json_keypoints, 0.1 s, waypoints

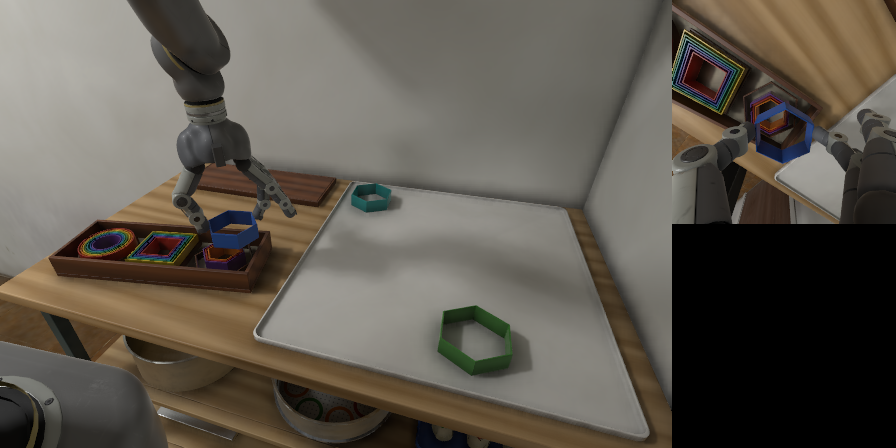R 536 57 111, 1 -2 -100, 59 -81 3, 76, tips 0 -50 176, 30 102 173, 0 49 178, -30 103 172. Base. Camera 15 -272 458, 82 21 -53, 24 -97 -2
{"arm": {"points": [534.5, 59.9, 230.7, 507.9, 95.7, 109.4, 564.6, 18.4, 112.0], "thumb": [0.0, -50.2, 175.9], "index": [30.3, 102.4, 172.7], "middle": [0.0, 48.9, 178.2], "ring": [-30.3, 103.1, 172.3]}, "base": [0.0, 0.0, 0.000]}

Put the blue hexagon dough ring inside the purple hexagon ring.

{"arm": {"points": [525.9, 84.7, 213.3, 503.9, 114.7, 92.2, 551.3, 48.8, 94.5], "thumb": [0.0, -47.0, 175.3], "index": [30.3, 102.3, 172.8], "middle": [0.0, 43.2, 177.1], "ring": [-30.3, 102.7, 172.5]}, "base": [0.4, 0.0, 0.000]}
